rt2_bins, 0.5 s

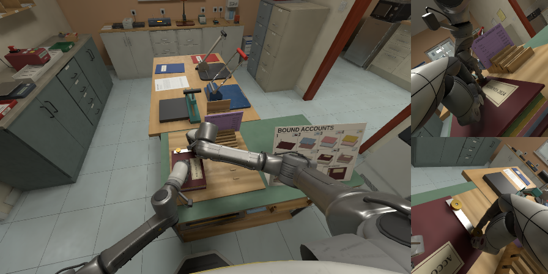R 650 -39 942, 0 0 -100, 92 39 0, 8, tips 16 34 134, 16 69 135, 7 47 73, -11 44 65. L 534 -3 931, 52 -24 -82, -75 33 -57, 0, tips 22 -48 87, 19 -52 135, 7 -47 80, -11 -43 71. Base. Head -10 48. Camera 133 -13 1603, 66 -12 -75, -17 -98 0

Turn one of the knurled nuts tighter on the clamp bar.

0 128 128 128 128 129 67 255 128 127 129 128 130 129 128 129 125 128 129 125 128 128 128 128 128 128 255 128 128 128 128 128 128 128 128 128 128 128 128 128 128 128 128 128
